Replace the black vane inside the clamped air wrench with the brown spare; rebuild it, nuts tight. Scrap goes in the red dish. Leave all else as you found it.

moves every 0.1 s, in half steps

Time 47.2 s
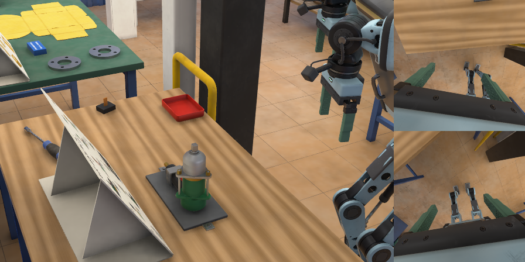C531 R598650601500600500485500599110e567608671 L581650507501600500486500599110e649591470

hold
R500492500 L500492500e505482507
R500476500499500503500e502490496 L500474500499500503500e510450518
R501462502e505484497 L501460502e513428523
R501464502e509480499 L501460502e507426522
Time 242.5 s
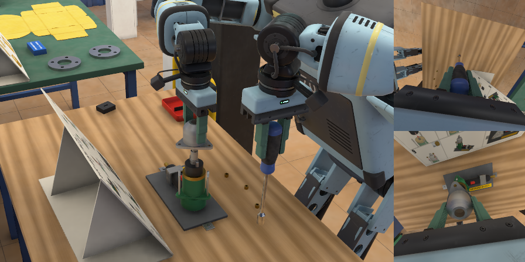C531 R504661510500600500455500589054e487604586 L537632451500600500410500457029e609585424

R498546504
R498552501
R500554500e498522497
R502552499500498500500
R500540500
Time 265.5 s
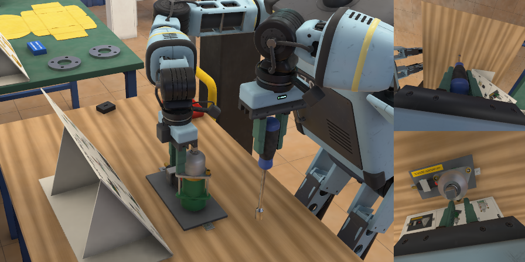C531 R494677505500600500545500410022e487615582 L536630454500600500409500458029e607583426

R492414534500566500503 L462474582499510498500e441458538
R484410555500588500500 L452476603500512500500e428460547
R481424571500600500500e488448571 L446480617500516500500e417464556
R479438580500606500500e491454579 L444484620500518500500e413468564
R479448580499606498503e495462581 L443490619500518500500e414476569
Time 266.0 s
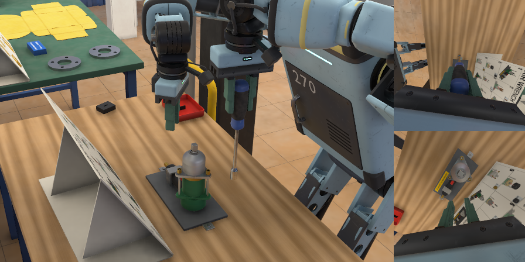C531 R490656520499600499466499406025e485602598 L523624482501600499405501470029e587573440

R479458580499606498500e499468580 L447502611500516500500e419484570
R479468580502604499500e503474578 L456514598500512500500e431496562
R479472582502606499500e505478579 L469530567501508502500e451506541
R479478582502606499500e509484581 L483546536e468516517
R478484585500606500500e513488583 L493550512500502500500e482516502
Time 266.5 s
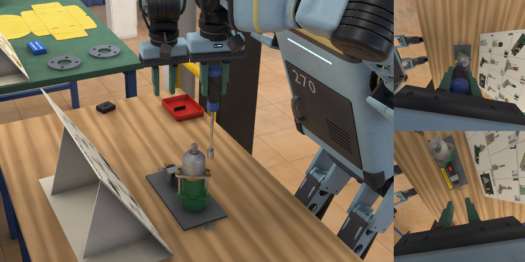C531 R485648543499600500403499477028e486595620 L513630504501600499402501480029e570572453

R478492588500606500503e517494585 L498544501e492512496
R477506591499604498500e520502586 L500524500
R476522592501604497500e520514583
R479546582502600499500e519522574
R483566567502590499500
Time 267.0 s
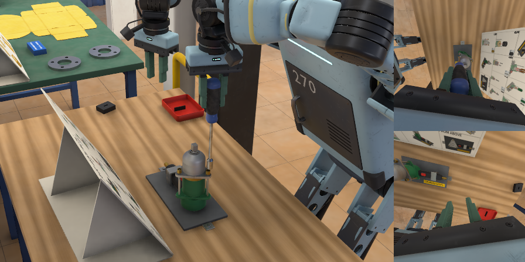C531 R479652566500600500427500568031e491597643 L513636504501600499402501480029e569574453

R489564541500566500500
R495552518500542500500
R499528503500520500500
R500510500
hold
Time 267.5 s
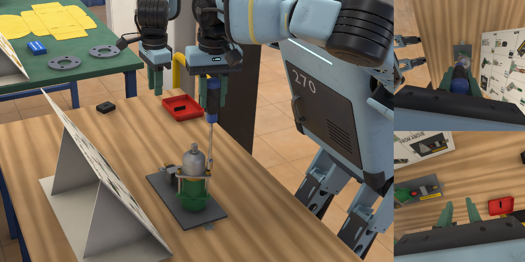C531 R477663572500600500455500589031e492602648 L513636504501600499402501480029e569574453

hold
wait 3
L498506501501498502500
L497514502
L497518502502498499500
L499518503502506499500
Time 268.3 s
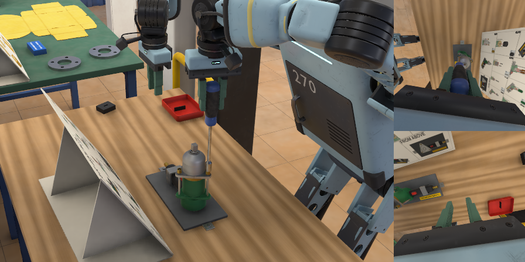C531 R477663572500600500455500589031e492602648 L512639504501600499402501479029e568575453

L501512502500546500500
L499512503501590502500e490528485
L497512502502610499500e487534485
L497514502502614499500e487534487
L496514501502614499500e489538483
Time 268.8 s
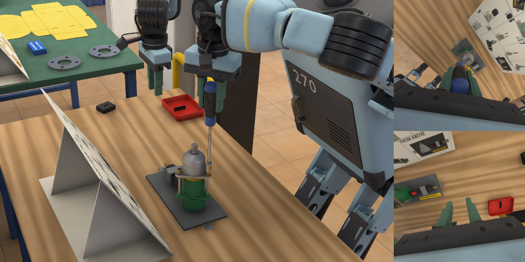C531 R477663572500600500455500589031e492602648 L512639505500600499414501552029e566580451

L497514499501614502500e489538483
L499514498501614502500e493534483
L502514499500614500500e494532485
L503514501500616500500e494530487
L502514503500614500500
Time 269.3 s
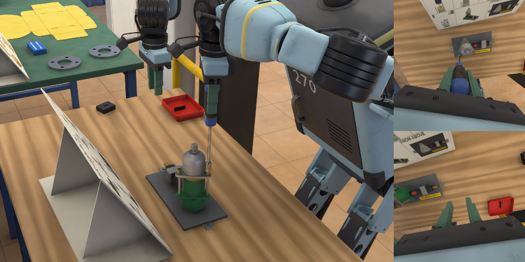C531 R477663572500600500455500589031e492602648 L512639505498600500503500600029e564588447

L501514504499614498500
L501514504499614498500
L500514500499616498500e491530494
L500514500502616499500e492526496
L501514497500614500500e494526495
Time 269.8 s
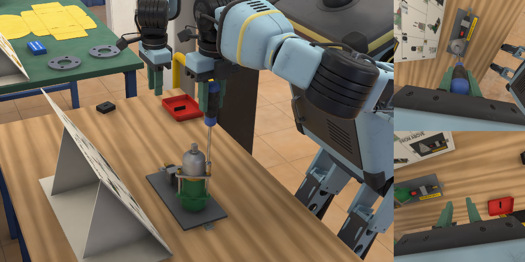C531 R477663572500600500455500589031e492603648 L512639505499600501589501546029e562595446

L502514496500614500500e495526493
L503514498500614500500e494528495
L504514499498614501500e492526498
L504514502497614499500e492528498
L501514502499614498500e491524501
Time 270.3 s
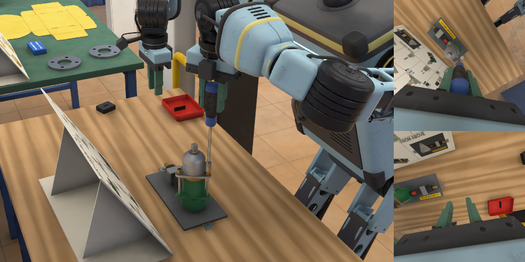C531 R477663572500600500455500589031e492602648 L513639505499600501589502454029e560600445

L497514499499614498500e491524501
L498514497500616500500e491526501
L498514497500614500500e494524499
L498514494500614500500e496524498
L499514496500614500500e496524498
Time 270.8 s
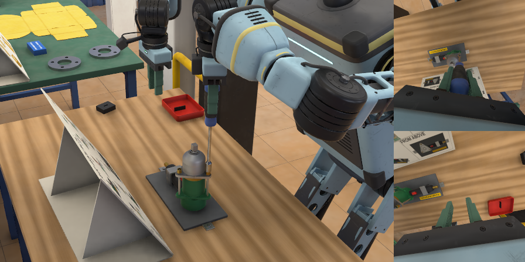C531 R477662572500600500455500589031e492602648 L513639505501600501492501400029e558604446

L501514497500606500500e498522497
L500514500500568500500
L500514500500526500500
hold
hold
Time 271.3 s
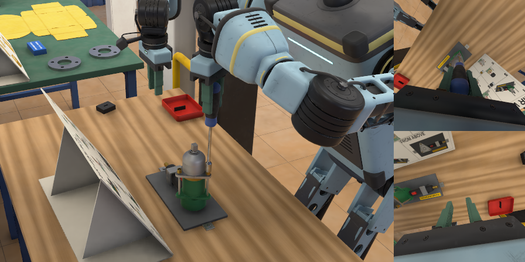C531 R477663572500600500455500589031e492602648 L513639505500600500445501417029e558606446

L498502501e503486501
L498490501500494500500e505466504
L499486503500452500500e508466502
L501486502500408500500e508470502
L501494502502388499500e507478500
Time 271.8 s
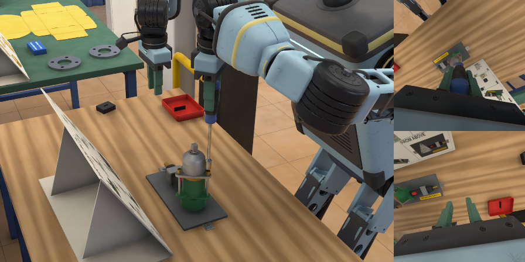C531 R477662572500600499455500589031e492602648 L513637505500600500476501403029e559600446

L500500500502384499500
L498500501502386499500e506482501
R500500500 L498500501499386498500
L498500501499384498500e507478503
L499500503502382499500e508472504
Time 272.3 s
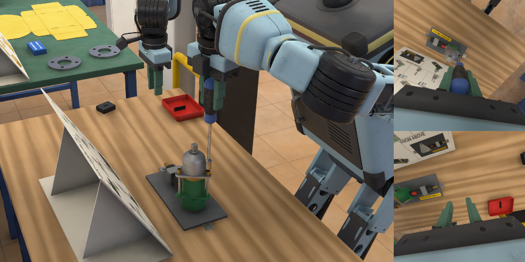C531 R477663572500600500455500589031e492602648 L512637505500600501575500434029e561595447

L498500501502384499500
L499500498502386499500e509476503
L499500498500384500500
L500500500500384500500
L498502501502388499500
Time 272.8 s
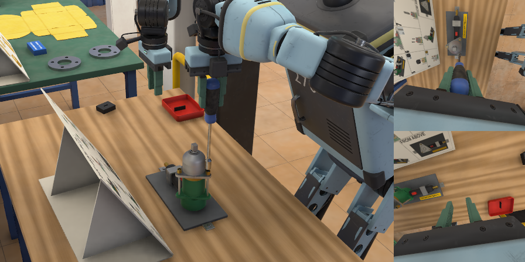C531 R477663572500600500455500589031e492602648 L512637505499600501593501536029e564589447

L497500499502392499500
L499500498501392497500
L500500500502388499500e508474509
L499500498500384500500
L501500497500384500500e512468511
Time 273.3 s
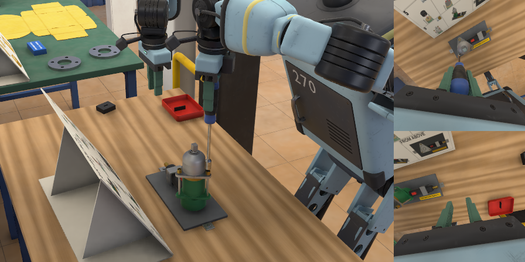C531 R477663572500600500455500589031e492602648 L512637505499600500515500599029e565583449

L501500497502384499500
L500500500502384499500e512468514
L500500500502386499500
L502498499500386500500e512466518
L502500499500384500500
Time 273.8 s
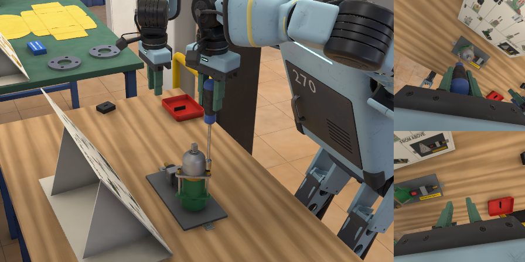C531 R477663572500600500455500589031e492602648 L512637505500600500420500559029e568574453

L502500499502386499500e512468521
L502502499502424499500
L500504500500470500500
L500512500
L500516500500502500500
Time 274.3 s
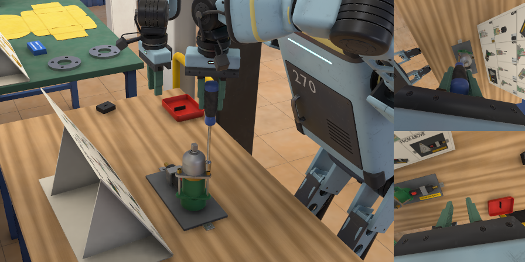C531 R477663572500600500455500589031e492602648 L512639505500600500400500507029e570570456

L500512500500536500500
L497512499498582501500e487528485
L497512499500606500500e491530480
L498512497500612500500e490534478
L501512497500614500500e490536478
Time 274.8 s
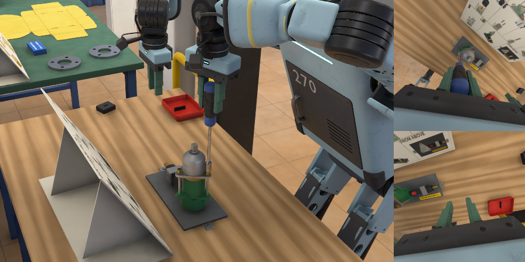C531 R477663572500600500455500589031e492602648 L512639505500600500428500569029e568576452

L502512499498614501500e489536481
L501512502498612501500e487536485
L498512504500614500500e488534486
L497512502500614500500e488532489
L497512502500614500500e488534489
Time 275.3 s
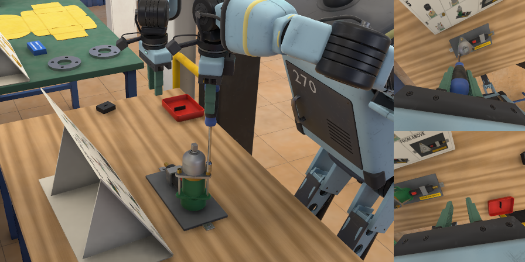C531 R477663572500600500455500589031e492602648 L512639505499600500524501597029e565584449

L497512499501612502500e491534487
L499512498501612502500e491536487
L502512499501612502500e494532487
L502512499501614502500e495528489
L503512501501612502500e497518492
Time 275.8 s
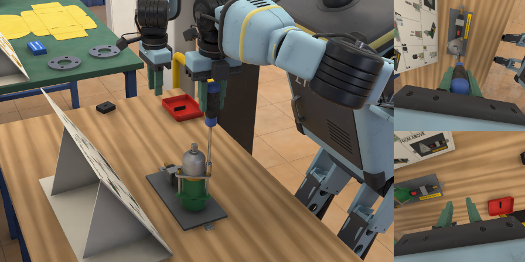C531 R477663572500600500455500589031e492603648 L512639505499600501596500528029e563591447

L502512503500610500500e495516496
L501512504500610500500e493522497
L498512501502612499500e489532495
L497512499502612499500e489534495
L499512498503614501500e493532493
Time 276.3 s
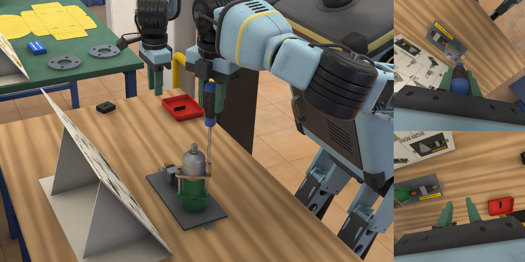C531 R477663572500600500455500589031e492603648 L512639505500600500574500433029e561595447

L501512497501614502500e495526493
L502512496501612502500e497526492
L503512498500612500500e497528492
L503512501500612500500e493526497
L500512500499614498500e493522500
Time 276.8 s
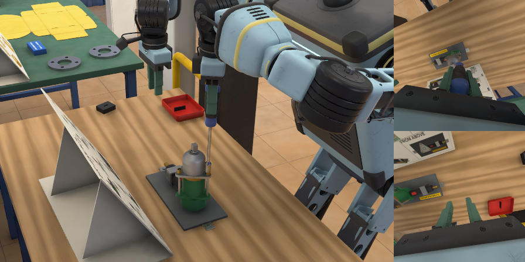C531 R477663572500600500455500589031e492602648 L513639505499600500479500402029e560600446

L497512499501612497500e493524500
L499514498501580497500e496520498
L500512500502536499500
hold
hold
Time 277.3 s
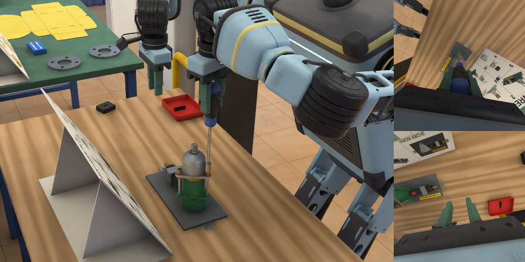C531 R477663572500600500455500589031e492602648 L512639505500600500430500429029e559603446

L500500500
L502490499502494499500
L502486499502454499500
L501488502500410500500e506480501
L501494502499390498500e507474503
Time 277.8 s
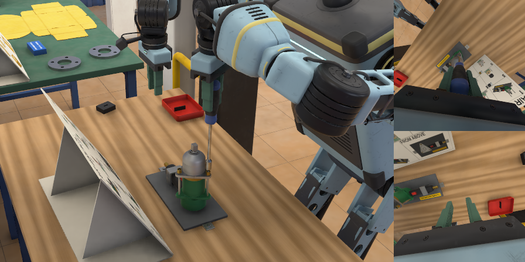C531 R477663572500600500455500589031e492602648 L513637505500600501458501409029e559600446

L500498500502386499500
L498500501502386499500e511478498
L498502501501386497500
L499500503500386500500
L499500503500386500500e507478503
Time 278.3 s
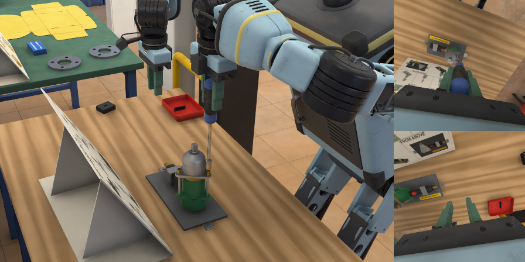C531 R477663572500600500455500589031e492602648 L513637505500600501559501419029e561595446

L500500500500386500500
L499500498502386499500e511472505
L498500501502386499500
L498500501502386499500
L498502501501386497500e507476507
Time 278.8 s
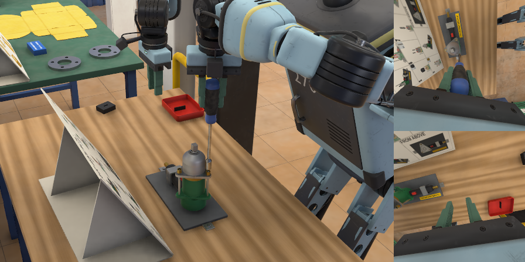C531 R477663572500600500455500589031e492602648 L512637505499600501599500514029e564589447

L497500499502386499500
L499498498500386500500e511470509
L501500497500386500500
L500500500502386499500e509470513
L499500498502388499500
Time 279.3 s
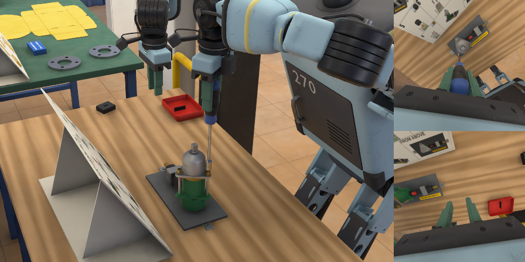C531 R477663572500600500455500589031e492602648 L512637505499600501535500594029e566581450

L499500498502386499500e510468515
L500500500502386499500
L500498500500386500500e512466518
L501502497502386499500
L502500499502386499500e515466521
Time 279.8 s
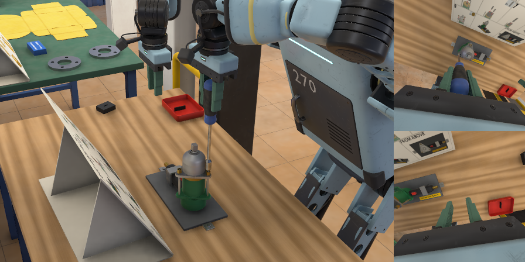C531 R477663572500600500455500589031e492602648 L512637505499600500434500575029e569573454

L502500499502386499500
L502498499500386500500e514466527
L502500499500394500500
L503504501500434500500
L500506500500476500500
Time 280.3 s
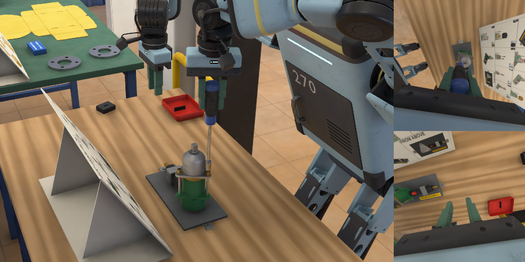C531 R477663572500600500455500589031e492602648 L512638505500600500400500493029e572565460

L500510500e492514491
L500516500500508500500e489522483
L500512500500548500500e488526479
L499512498500590500500e489532473
L500512500499612498500e485538474
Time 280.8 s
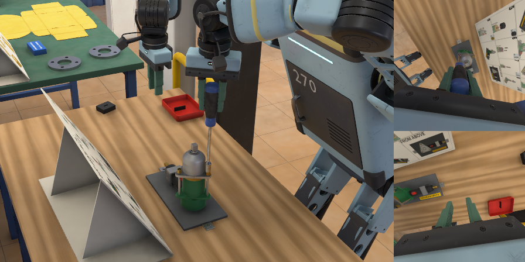C531 R477663572500600500455500589031e492602648 L512639505499600499403499525029e570570456

L500512500499616498500e484540477
L498512501500616500500e485536481
L497512502500616500500e485538481
L496512501500616500500e483540482
L496512498500616500500e486540480
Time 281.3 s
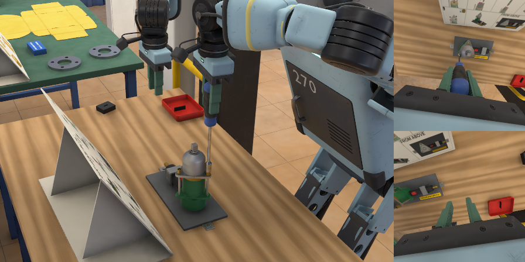C531 R477663572500600500455500589031e492602648 L512639505499600499475500597029e566579451

L498512497501616502500e492534481
L501512497501616502500e495532482
L503512501499616503500e491532487
L501512502498616501500e491534487
L499512503500612500500e488530493
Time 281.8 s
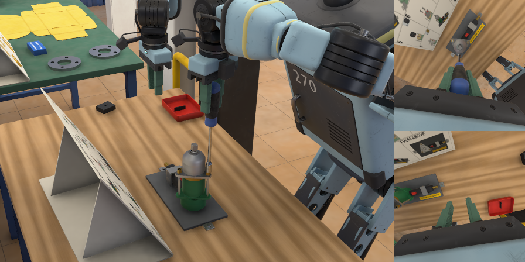C531 R477663572500600500455500589031e492602648 L512639505499600501565500576029e564586448

L499512503500608500500e493524493
L498512501500610500500e494520495
L497512499501612502500e494524492
L499512498501614502500e493530490
L501512497501616502500e496532491
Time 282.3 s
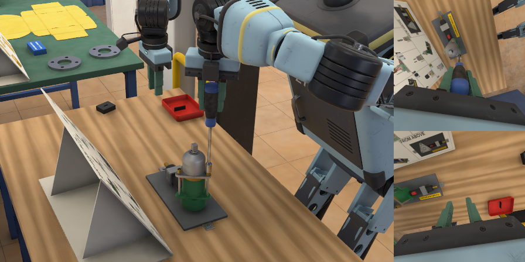C531 R477663572500600500455500589031e492602648 L512639505500600501596500473029e562591447

L503512498501616502500e494528492
L504512499501616502500e494530492
L503512501500618500500e492528496
L499512503500618500500e490526500
L498514501500616500500e492526498
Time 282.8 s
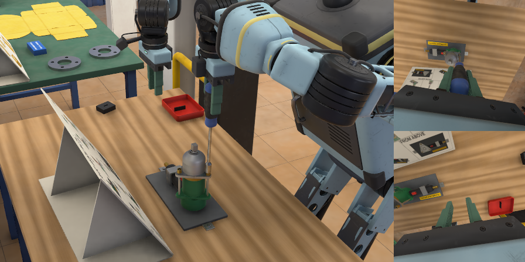C531 R477663572500600500455500589031e492602648 L513639505500600500522500402029e561597446

L496514501502616499500e492528498
L497514499502618499500e492528498
L499514498502614499500e495526496
L502514499502578499500
L502514499502532499500
